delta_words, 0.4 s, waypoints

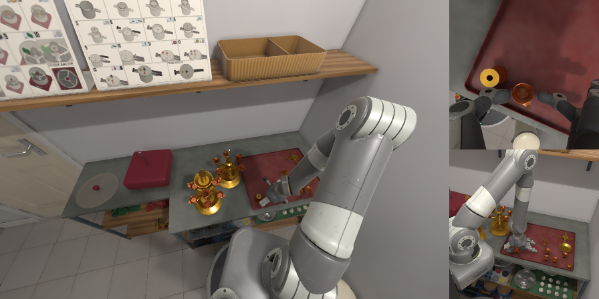R 264 878 353, -9 98 20, 81 -5 59, 47, tips 0 -36 158, 30 125 157, 0 34 160, -30 123 158. Base. Head 18 50. Camera 908, 0 77 64, 100 0 0

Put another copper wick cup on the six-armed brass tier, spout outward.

R right 0 close 10t500504500i500499501m500495500r500502498 B500500500
